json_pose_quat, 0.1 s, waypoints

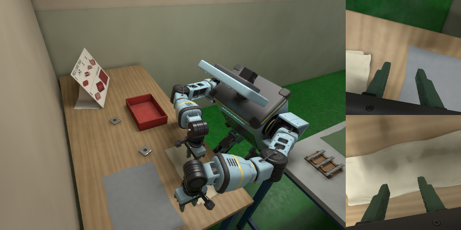R 523 79 892, 0 0 -100, -11 -99 0, 49. L 684 260 911, 0 0 -100, 99 -11 0, 43. Base. Camera 993 531 1688, -46 -62 -63, -83 55 6
{"right": {"position": [0.523, 0.079, 0.892], "rotation": [0.001, 0.999, -0.053, 0.002], "gripper": 0.049}, "left": {"position": [0.684, 0.260, 0.911], "rotation": [0.001, -0.746, -0.666, -0.001], "gripper": 0.043}, "base": [0.000, 0.000, 0.000]}

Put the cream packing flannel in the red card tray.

{"right": {"position": [0.521, 0.079, 0.869], "rotation": [0.002, 0.999, -0.050, 0.003]}}
